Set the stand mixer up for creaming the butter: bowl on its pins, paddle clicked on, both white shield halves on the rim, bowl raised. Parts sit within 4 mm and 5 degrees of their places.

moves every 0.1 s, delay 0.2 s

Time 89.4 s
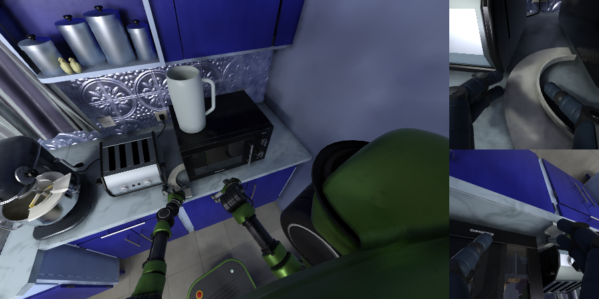C550 R494690342459585532439501421085t500448645i512551647m488551647e560655243 L423717363458535583590509542052t500535646i512465647m488466647e442658232 E470550

Lt500494500i500506500m500506500
Lt500500499i500506500m500501500
Li500506499
Li500506499
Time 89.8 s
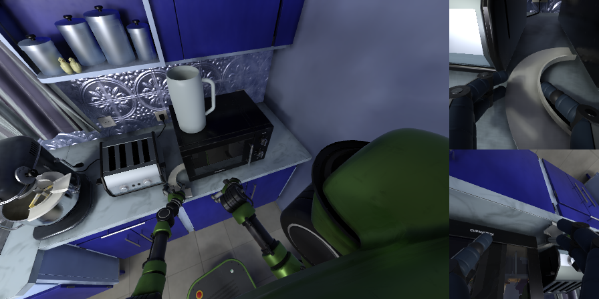C550 R494690342459585532439501421085t500448645i512551647m488551647e560655243 L424717363458535583590509542042t500530646i512472647m488470647e442658232 E470550

Li500506500
hold
Lt500500501i500504500
Li500505500
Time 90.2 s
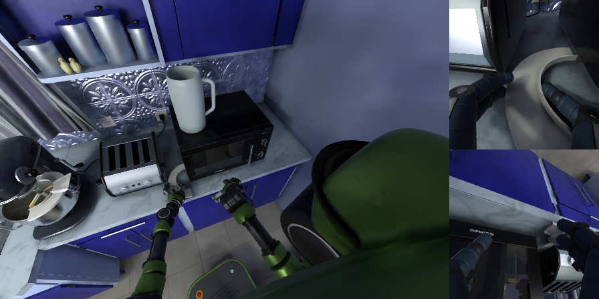C550 R494690342459585532439501421085t500448645i512551647m488551647e560655243 L423717363458535583590509542039t500531645i512479647m488470647e442658232 E470550

Li500505500
Li500505500
Lt500500499i500505500
Li500505500
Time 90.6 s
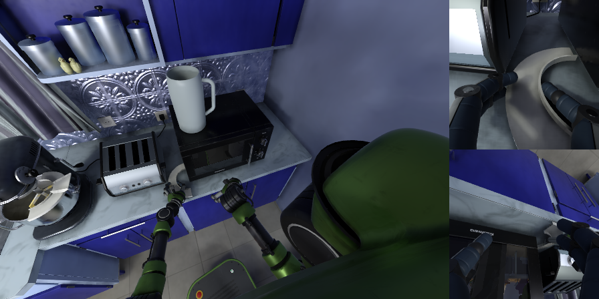C550 R494690342459585532439501421085t500448645i512551647m488551647e560655243 L424717363458535583590509542038t500532646i512484647m488470647e442658232 E470550

Li500505500
Li500505500
Li500505500
Li500501499m500502499
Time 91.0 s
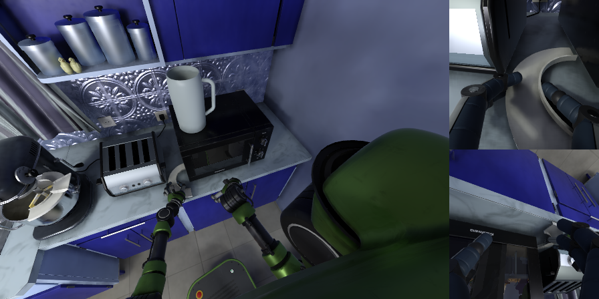C550 R494690342459585532439501421085t500448645i512551647m488551647e560655243 L423717363458535583590509542035t500532645i512490647m488470647e442658232 E470550

Lt500495499i500502498m500505498
Lt500491498i500505497m500508498
Lt500489497i500506497m500509498
L501499498500499500500t500490498
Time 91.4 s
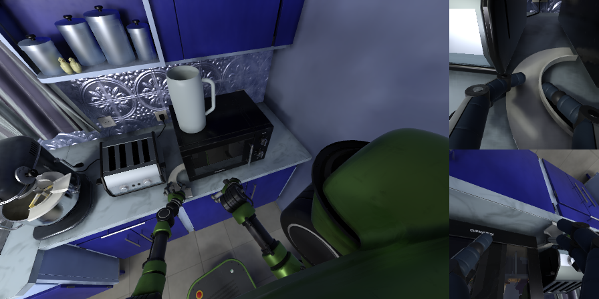C550 R494690342459585532439501421085t500448645i512551647m488551647e560655243 L424717363458535583590509542032t500531645i512493646m488471646e442658232 E470550

L502499497500498500500i500503499m500510498
L505500494500495500500t500492499m500512498
L508499492500492500500
L511499489500489500500i500501500
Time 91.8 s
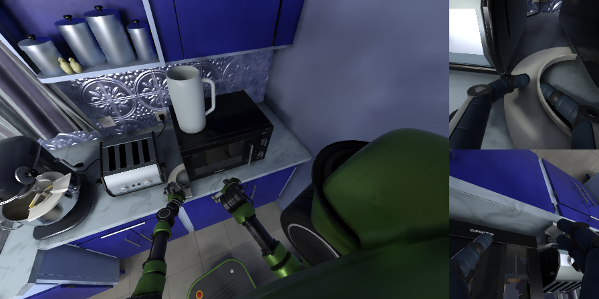C550 R494690342459585532439501421085t500448645i512551647m488551647e560655243 L424717363457535583590509543026t500528644i512499643m488470647e442658232 E470550

L512499488500488500500
L511499488500488500500
L510499490500489500500
L509497492501490500500
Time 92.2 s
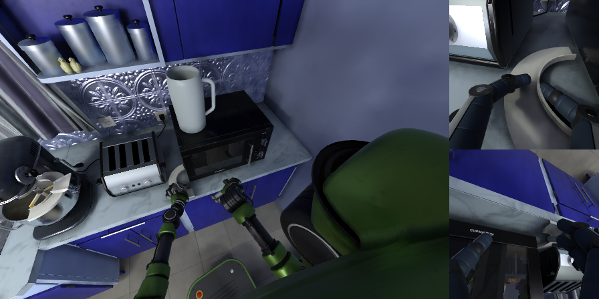C550 R494690342459585532439501421085t500448645i512551647m488551647e560655243 L426717360449535578585509551026t500528645i512500643m488470647e444659229 E470550

L508498492501491500500
L509499491500491500500t500492498i500501500m500514497
L511499490500489500500
L512497489499488500500
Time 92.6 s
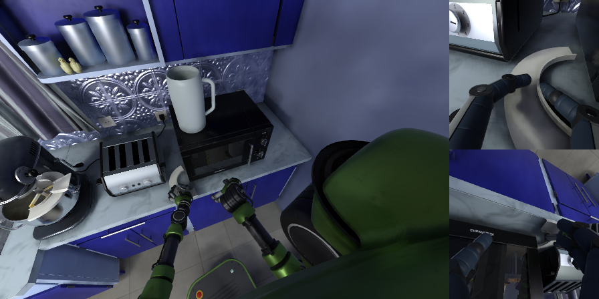C550 R494691342459585532439501421085t500448645i512551647m488551647e560655243 L429717358440535572579509561026t500528645i512500643m488470647e445659228 E470550

L513494490499487500500
L511488491500489500500
L509482493500492500500
L506480495500495500500
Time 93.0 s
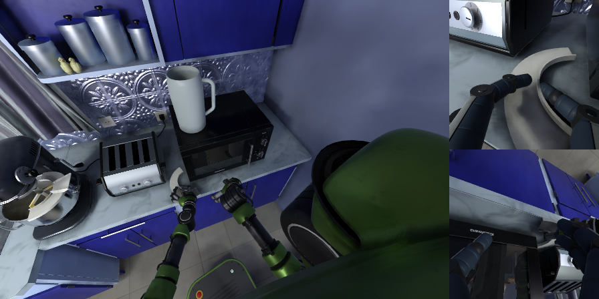C550 R494690342459585532439501421085t500448645i512551647m488551647e560655243 L432716355432535565571509570025t500528645i512501643m488470647e447659229 E470550

L504482496
L502487497
hold
L500496499
